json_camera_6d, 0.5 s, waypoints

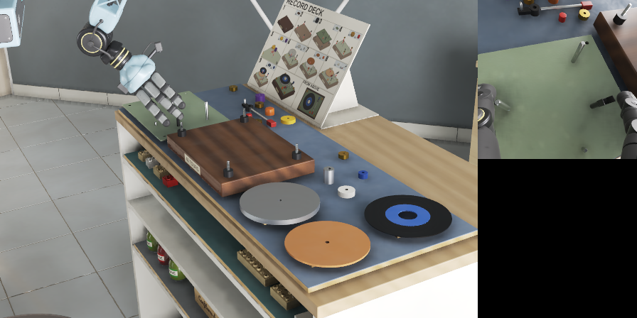R -172 -148 2048, 74 61 29, 10 31 -94, 152, tips 0 -93 176, 30 125 157, 0 91 178, -30 124 157. Base. Camera 795, -4 -90 -42
{"arm": {"position": [-0.172, -0.148, 2.048], "rotation": [0.668, -0.725, -0.168, 0.104, 0.314, -0.944], "gripper": 0.152, "thumb": [0.000, -0.093, 0.176], "index": [0.030, 0.125, 0.157], "middle": [0.000, 0.091, 0.178], "ring": [-0.030, 0.124, 0.157]}, "base": [0.000, 0.000, 0.000]}

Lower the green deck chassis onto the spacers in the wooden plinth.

{"arm": {"position": [-0.172, -0.146, 2.049], "rotation": [0.667, -0.725, -0.172, 0.104, 0.320, -0.942], "gripper": 0.152, "thumb": [0.000, -0.089, 0.176], "index": [0.030, 0.125, 0.157], "middle": [0.000, 0.087, 0.178], "ring": [-0.030, 0.124, 0.157]}, "base": [0.000, 0.000, 0.000]}
